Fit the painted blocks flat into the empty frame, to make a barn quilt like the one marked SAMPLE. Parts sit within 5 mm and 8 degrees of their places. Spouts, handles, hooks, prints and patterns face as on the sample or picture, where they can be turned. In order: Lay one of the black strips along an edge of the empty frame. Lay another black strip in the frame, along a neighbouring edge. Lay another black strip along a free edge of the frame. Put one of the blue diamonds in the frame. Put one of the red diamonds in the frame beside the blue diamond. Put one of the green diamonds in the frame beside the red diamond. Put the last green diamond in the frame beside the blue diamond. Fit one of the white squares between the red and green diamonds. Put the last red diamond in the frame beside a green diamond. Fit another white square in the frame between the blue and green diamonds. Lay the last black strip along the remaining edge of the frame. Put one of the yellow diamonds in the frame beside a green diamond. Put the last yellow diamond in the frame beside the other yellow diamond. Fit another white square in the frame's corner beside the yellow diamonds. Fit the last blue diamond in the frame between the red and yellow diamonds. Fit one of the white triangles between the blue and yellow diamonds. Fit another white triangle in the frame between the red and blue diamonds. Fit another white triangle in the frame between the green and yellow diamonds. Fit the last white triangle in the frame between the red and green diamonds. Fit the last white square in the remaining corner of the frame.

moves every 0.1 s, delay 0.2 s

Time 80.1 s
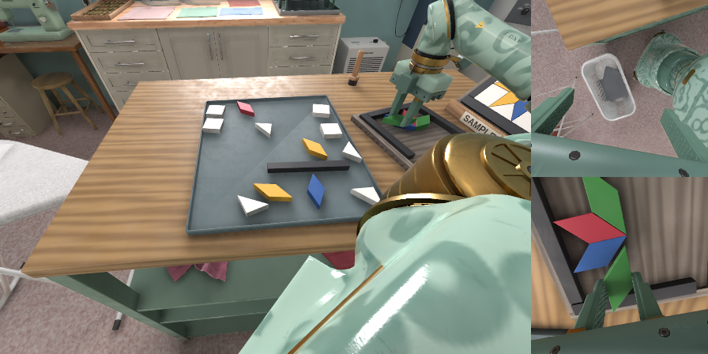C549 R584586374500600500536500407032e610546307 L429543263500600501590500457110e397498198 E450548

hold
hold
R500500499
R500502499500501501500
R501503498
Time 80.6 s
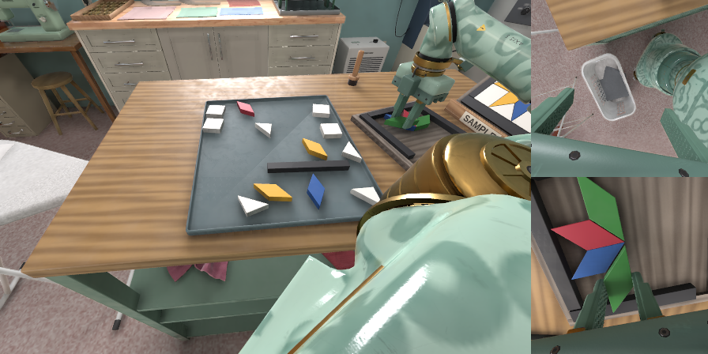C549 R585586373501600500536500407032e610546307 L429543263500600501590500457110e397498198 E450548

R501503499
R500504499
R500504499
R500505499
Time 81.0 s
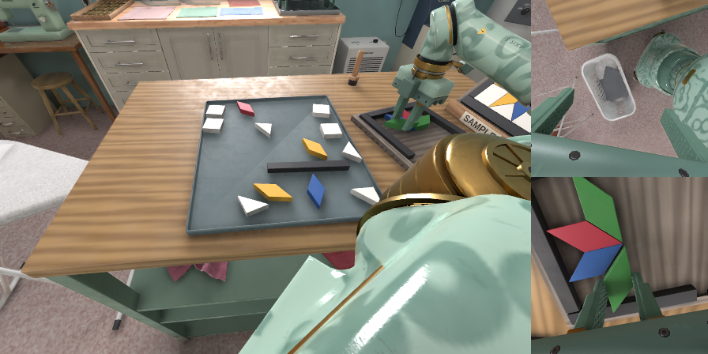C549 R585588373500600500535500406032e610547306 L429543263500600501590500457110e397498198 E450548

R500505500
R500504500
R500504500
R500504500
